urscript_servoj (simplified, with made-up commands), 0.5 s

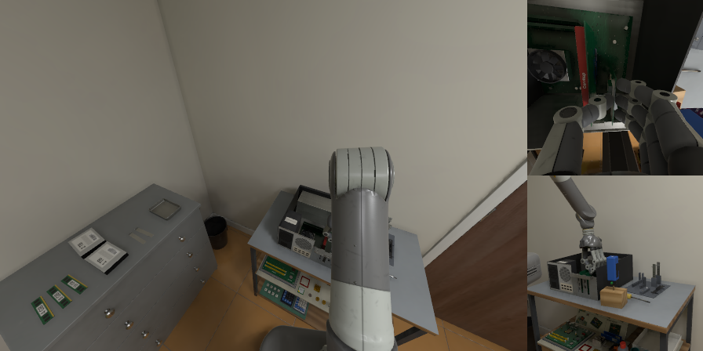R joints -7 36 -23 110 -3 48 77, 539 -128 938, -9 -10 -99, -33 -94 12, 1, tips 0 -14 175, 30 10 177, 0 10 177, -30 10 178. Torso joints 818. Base. Camera 27 166 1701, 79 9 -61, 11 -99 0
servoj([-0.1235, 0.6212, -0.3955, 1.9171, -0.0436, 0.8305, 1.3509])
rq_move(254)
set_thumb([0.000, -0.014, 0.175])
set_index([0.030, 0.010, 0.177])
set_middle([0.000, 0.010, 0.177])
set_ring([-0.030, 0.010, 0.178])
set_torso([0.818])
set_base([0.000, 0.000, 0.0000])

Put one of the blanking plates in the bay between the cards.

servoj([-0.1508, 0.5153, -0.4391, 1.9023, -0.1294, 0.9731, 1.3213])
rq_move(239)
set_thumb([0.000, -0.017, 0.175])
set_index([0.030, 0.015, 0.177])
set_middle([0.000, 0.016, 0.177])
set_ring([-0.030, 0.017, 0.178])
set_base([0.000, 0.000, 0.0001])
